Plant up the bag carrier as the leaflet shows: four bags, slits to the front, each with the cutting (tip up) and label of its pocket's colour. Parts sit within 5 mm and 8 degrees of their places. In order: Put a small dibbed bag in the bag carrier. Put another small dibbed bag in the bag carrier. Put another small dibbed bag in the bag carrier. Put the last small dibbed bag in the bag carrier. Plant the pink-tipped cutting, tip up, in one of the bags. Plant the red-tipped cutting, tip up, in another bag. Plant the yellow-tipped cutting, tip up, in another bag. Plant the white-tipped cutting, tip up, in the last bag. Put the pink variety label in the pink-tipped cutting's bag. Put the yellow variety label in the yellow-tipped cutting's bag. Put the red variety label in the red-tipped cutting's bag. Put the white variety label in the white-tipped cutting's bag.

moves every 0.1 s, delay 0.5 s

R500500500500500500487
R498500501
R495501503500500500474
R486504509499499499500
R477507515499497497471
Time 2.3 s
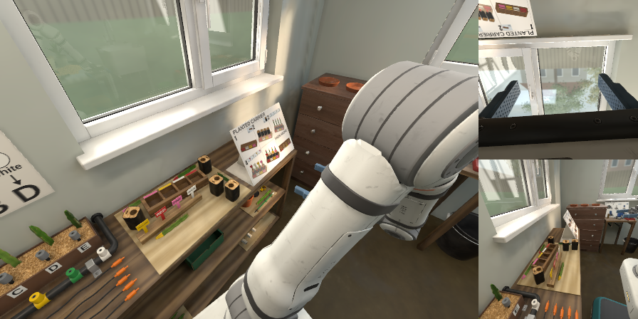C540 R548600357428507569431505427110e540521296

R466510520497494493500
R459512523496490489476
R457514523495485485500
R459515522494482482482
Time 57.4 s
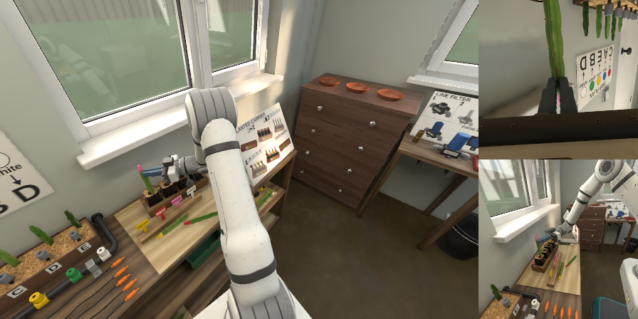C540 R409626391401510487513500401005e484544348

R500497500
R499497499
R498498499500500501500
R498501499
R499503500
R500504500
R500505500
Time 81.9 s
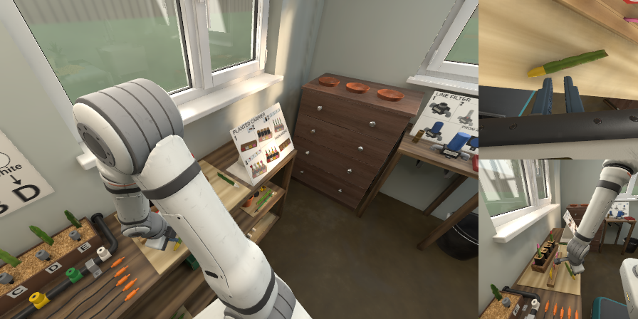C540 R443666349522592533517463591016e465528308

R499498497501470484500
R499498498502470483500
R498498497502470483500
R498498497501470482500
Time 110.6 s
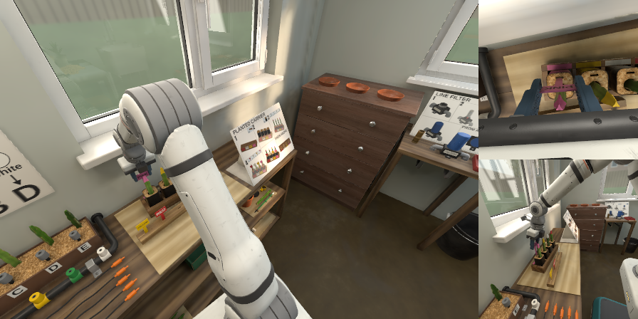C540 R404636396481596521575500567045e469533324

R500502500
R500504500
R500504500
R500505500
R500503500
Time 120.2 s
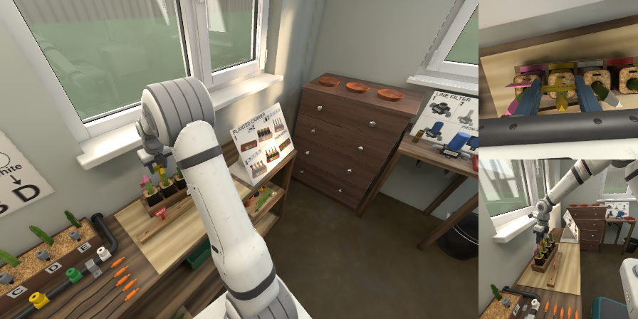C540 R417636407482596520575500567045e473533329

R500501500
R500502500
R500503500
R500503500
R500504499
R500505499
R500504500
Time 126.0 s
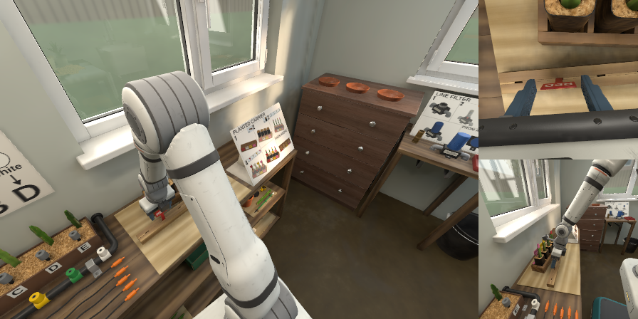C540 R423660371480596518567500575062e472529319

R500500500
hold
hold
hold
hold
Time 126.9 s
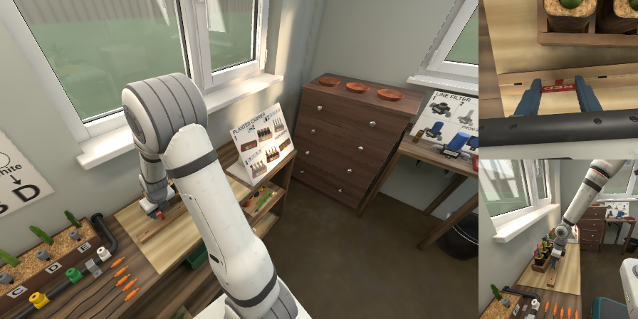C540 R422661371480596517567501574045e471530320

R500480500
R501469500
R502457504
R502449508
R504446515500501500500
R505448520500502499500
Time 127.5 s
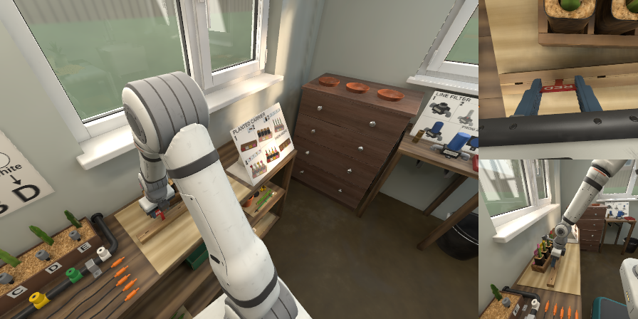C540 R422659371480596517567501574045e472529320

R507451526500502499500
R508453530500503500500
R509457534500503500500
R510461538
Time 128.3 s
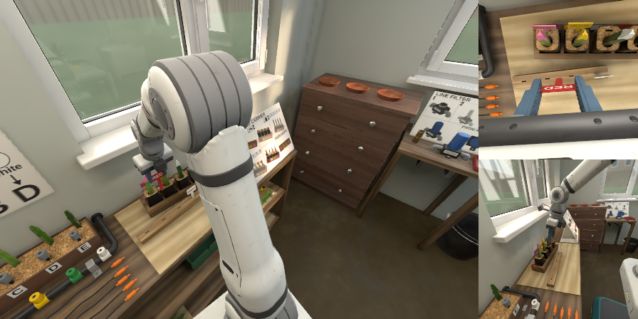C540 R426621384480596518570501572045e487520308

R513505551500503500500
R512519547501503500500
R509535539501502500500
R507544529501502500500
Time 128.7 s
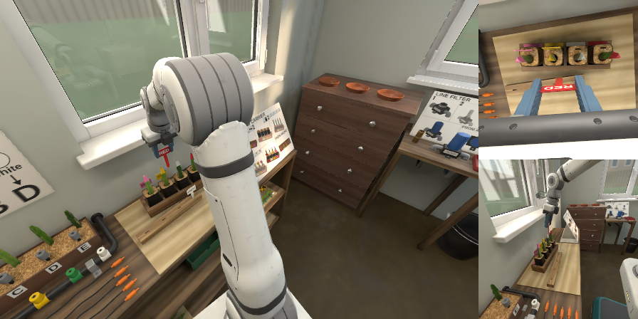C540 R431608402481596519572500570045e488522314

R505547517501502500500
R503544509
R501535504
R500526502
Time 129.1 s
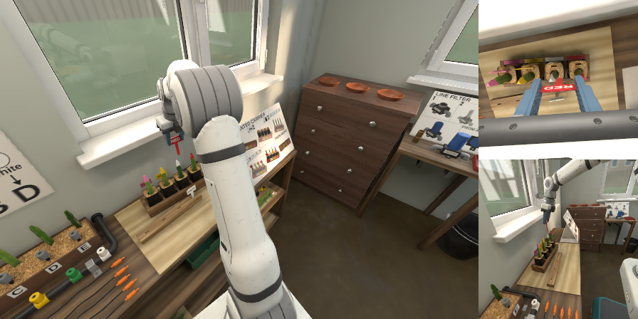C540 R436612421482597519574501567045e485528327

R500516500
R500509500
R500503500
hold
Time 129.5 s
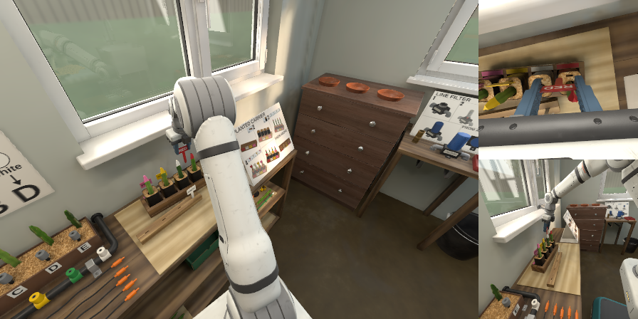C540 R438630428482596520576500565045e483535337

hold
hold
hold
R505499502
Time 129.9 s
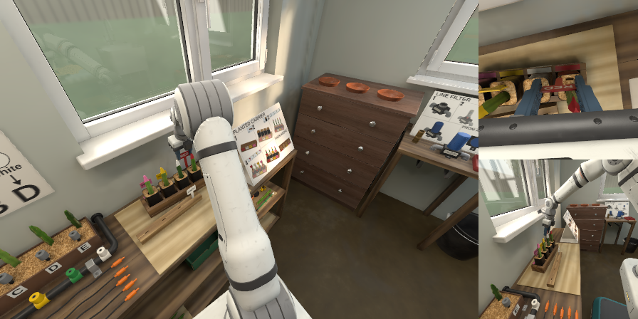C540 R438636429482596520576500565045e482537340

R509499505
R512500506500499500500
R511500506
R507500504
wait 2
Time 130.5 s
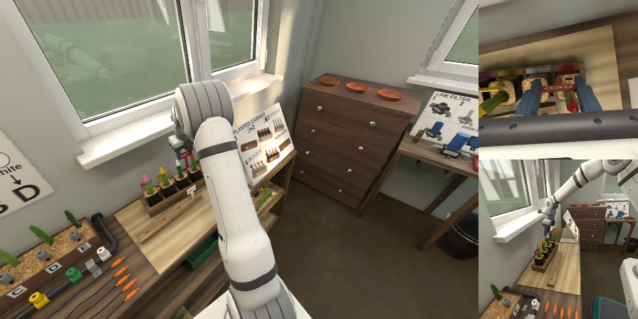C540 R440636429482596520576500565045e482538340

hold
hold
hold
R500501500
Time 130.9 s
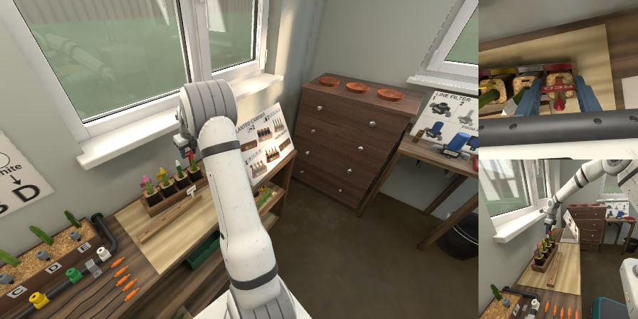C540 R443636431482596520575500566045e484538342

R500502500
R500503499
R500503499
R500504500
R500505500
R500504500
hold
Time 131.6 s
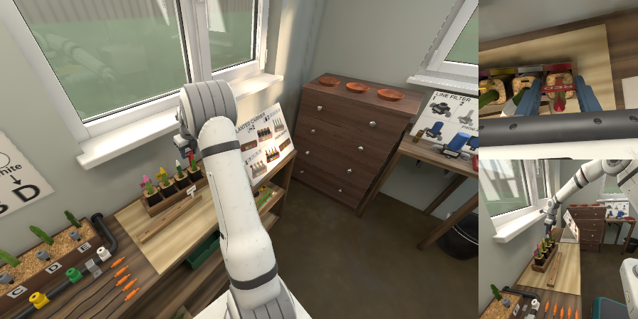C540 R443637431482596520575500566045e484538342

hold
R501505500
R501511500
R500516500
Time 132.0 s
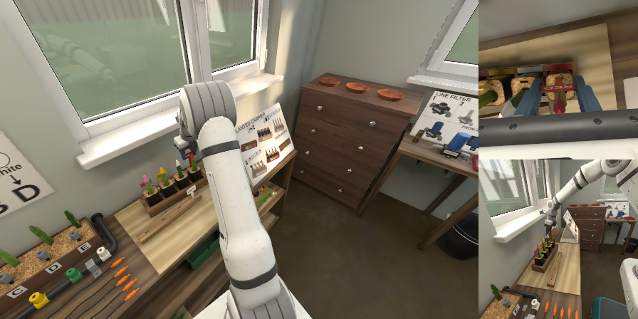C540 R443639431482596520575500566045e483539342

R500517500
R500514500
R500509500
R500504500
R500501499500500501510
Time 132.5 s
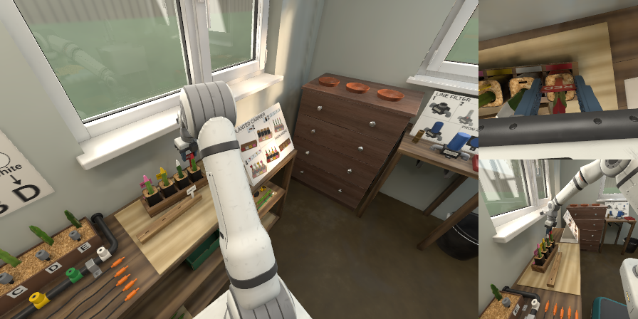C540 R443641431482596520575500566045e483539343

R500500499500500501509
hold
R500500500
hold
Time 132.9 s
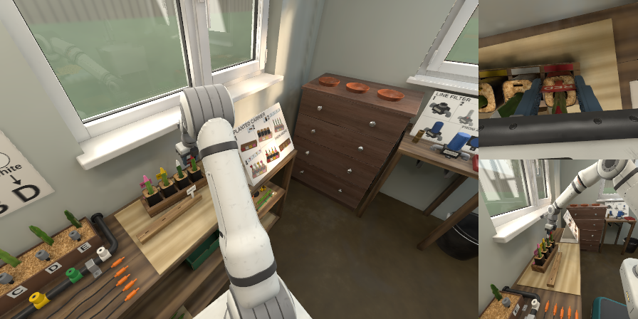C540 R443647431482596520575500566045e482541345

hold
R501497499
R502492498
R504483496
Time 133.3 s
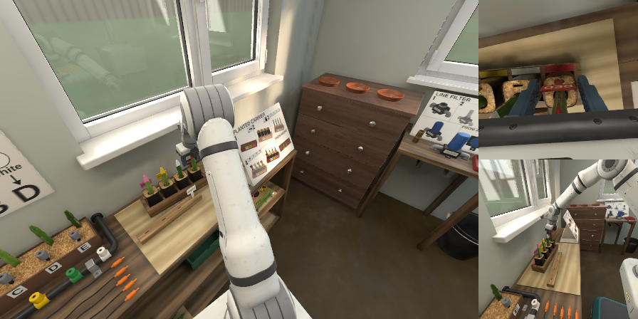C540 R443647431481596520575501566054e482541345

R505475493500500500508
R509468483500499500500
R512467471500498499500
R514474460500496499500
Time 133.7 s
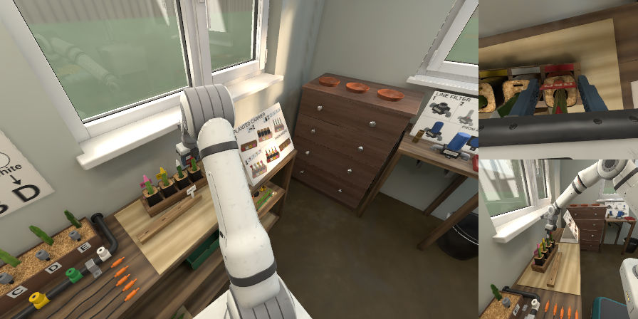C540 R443646431481596520575501566054e482541345

R513486453500495500500
R512501451499495500500
R509512453499495500500
R505526461499496499500
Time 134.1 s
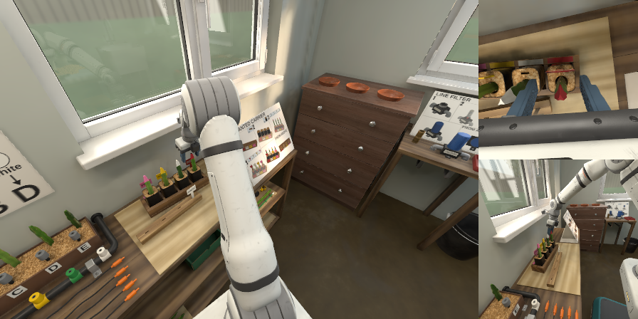C540 R446636426481596520575501567062e485536339

R501535470500496500500
R498536483500497500500
R497531494
R497521500
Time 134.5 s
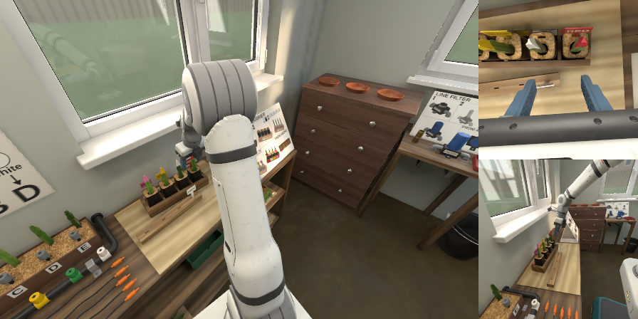C540 R451632407480596519570500571062e490526325

R498512501
R499504500500499500500
hold
hold
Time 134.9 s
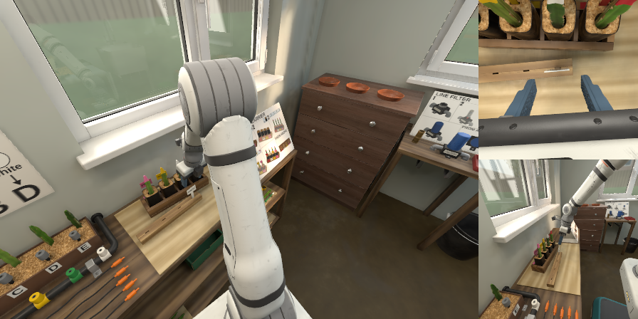C540 R451645396480596518567500575062e490525322

hold
R499504501
R498509502
R496517503
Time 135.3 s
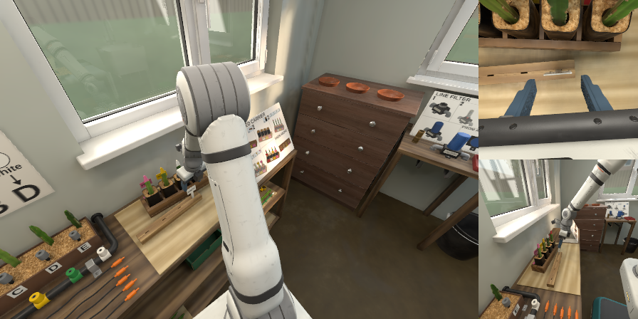C540 R450650397480596518566500575062e488527326

R495521503
R495521504
R496518503
R497512502
R498507501
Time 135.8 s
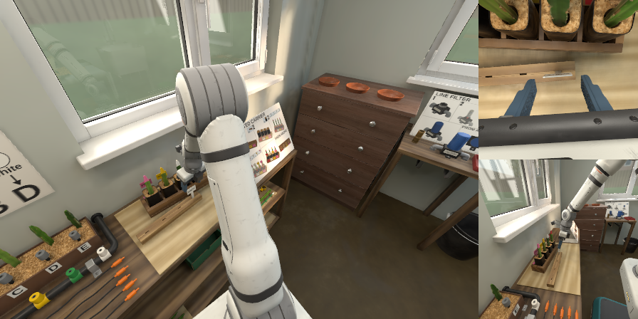C540 R449652397480596518566500575062e487528327

R500503501
hold
hold
hold
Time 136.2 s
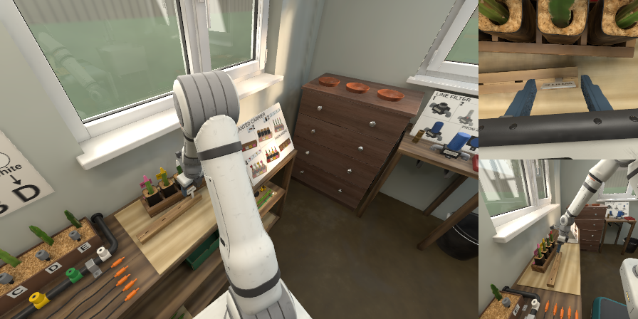C540 R447660398480596517566500575062e484532333

R500499500500501500475
hold
hold
R500500500
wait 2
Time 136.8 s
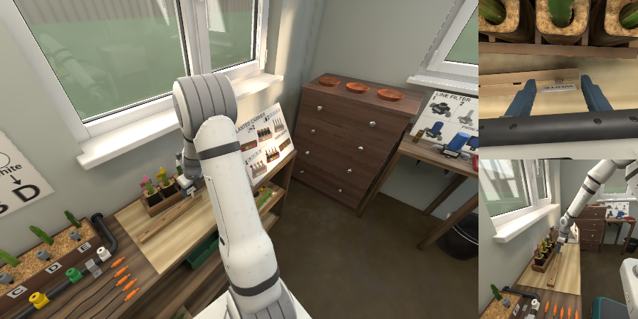C540 R447661399480596518566500575062e483533334

hold
hold
R500497500
R500491500
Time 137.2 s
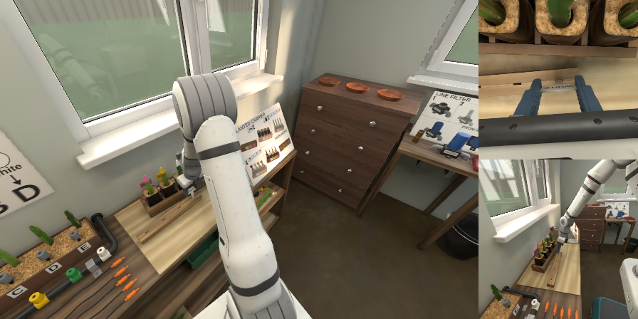C540 R447661399480596518567500575045e483533334

R500479500
R500467500
R499455502
R498447504
R496443507500502500500
R494443509500503500500
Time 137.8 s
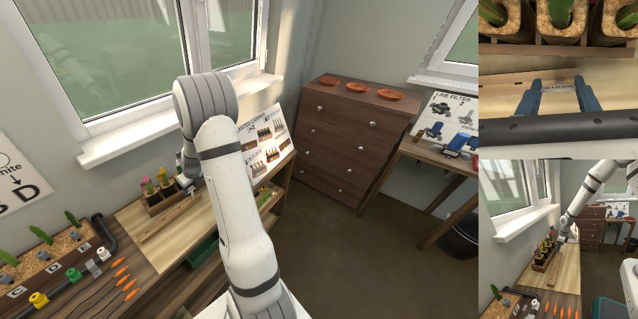C540 R447659399480596518567500575045e484532333

R491444513499503500500
R490446517499503500500
R487450522500503500500
R484456526500503500500
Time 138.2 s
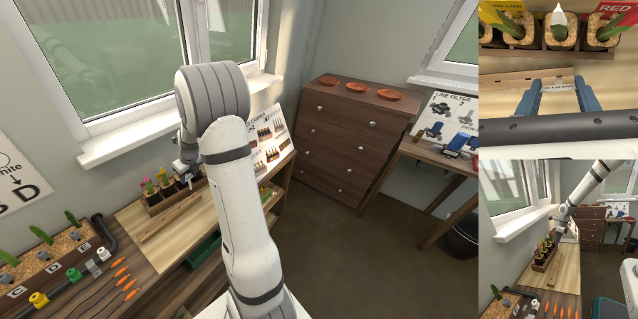C540 R447643400480596518567500575045e488526325

R480474531500503500500
R479496535500504500500
R482524530501504500500
R488544520501503500500
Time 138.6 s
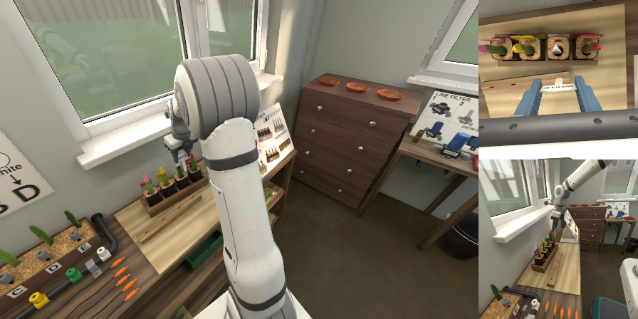C540 R443618406481596518570501571045e491523318

R494551511501502501500
R497548506
R499538502500501500500
R500528500
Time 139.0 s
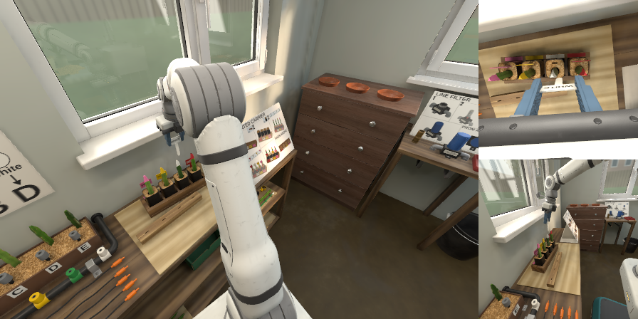C540 R436610419482597519574500568045e486527325

R500518500
R501510500
hold
hold
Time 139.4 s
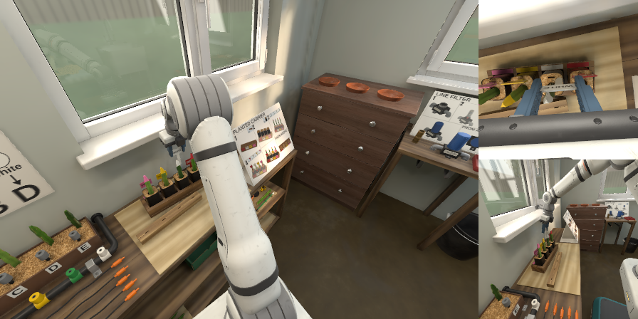C540 R433629423482596520575500566045e481534335

R500500500
hold
R499500499
R497499495501500501500
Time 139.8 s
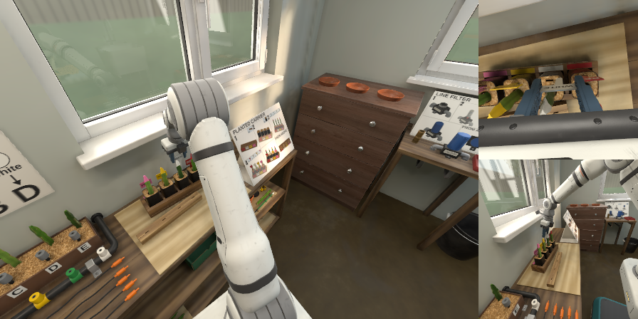C540 R433636423483596520576500565045e480536337

R495499491501501501500
R493499489
R493499490
R495500493500500501500
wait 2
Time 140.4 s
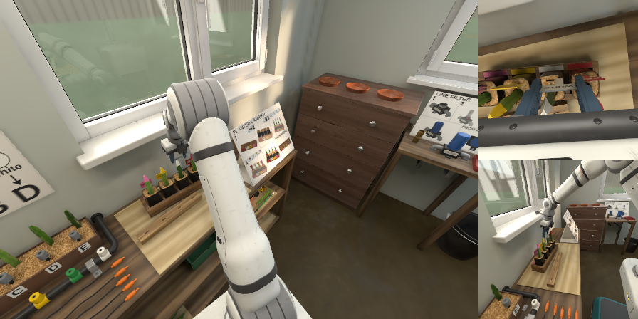C540 R433636423482596520576500565045e480536337

hold
hold
R500500500
R500501500
